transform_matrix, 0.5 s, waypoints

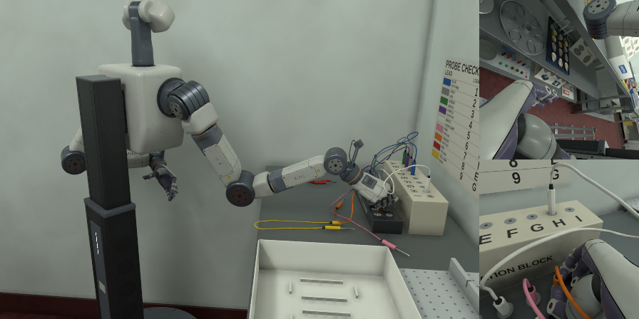R 504 -664 51, 59 -3 -81, 3 -100 5, 2, tips 18 34 107, 18 57 108, 7 45 63, -10 43 55, -22 42 50. L 98 28 15, -83 -56 -4, -51 73 45, 96, tips 15 12 123, 21 -106 124, 4 -106 125, -13 -107 122, -28 -104 102. Base. Camera -656 -1246 591, 64 70 -31, 74 -67 1
right matrix: 0.807 0.026 0.589 0.504 0.050 -0.998 -0.025 -0.664 0.588 0.050 -0.807 0.051; gripper: 0.002; thumb: 0.018 0.034 0.107; index: 0.018 0.057 0.108; middle: 0.007 0.045 0.063; ring: -0.010 0.043 0.055; little: -0.022 0.042 0.050
left matrix: 0.227 -0.508 -0.831 0.098 -0.396 0.731 -0.555 0.028 0.890 0.455 -0.035 0.015; gripper: 0.096; thumb: 0.015 0.012 0.123; index: 0.021 -0.106 0.124; middle: 0.004 -0.106 0.125; ring: -0.013 -0.107 0.122; little: -0.028 -0.104 0.102
base: 0.000 0.000 0.000

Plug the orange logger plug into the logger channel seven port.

right matrix: 0.812 0.027 0.584 0.505 0.048 -0.999 -0.020 -0.664 0.582 0.044 -0.812 0.034; gripper: 0.000; thumb: 0.021 0.056 0.093; index: 0.023 0.037 0.094; middle: 0.007 0.044 0.063; ring: -0.011 0.043 0.056; little: -0.021 0.041 0.051
left matrix: 0.226 -0.509 -0.831 0.098 -0.402 0.728 -0.555 0.027 0.887 0.460 -0.039 0.015
